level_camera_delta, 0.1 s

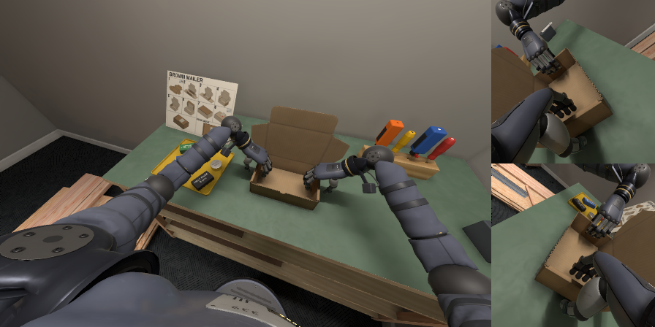R 274 537 342, -1 100 -2, -94 0 35, 49, tips 15 14 124, 21 79 125, 4 79 126, -12 79 121, -27 82 109. L 44 538 425, 0 100 0, -95 0 32, 50, tips 15 -14 124, 21 -79 125, 4 -79 125, -13 -80 121, -28 -82 109. Base. Head 19 49. Camera 1475, 0 75 66, 100 0 0

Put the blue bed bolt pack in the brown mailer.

R501487502500500500499t500500500i500500500r500500500l500500500 L498486500500500500499t500500499i500499500m500500500r500500500l500500500 B500500500 E500500
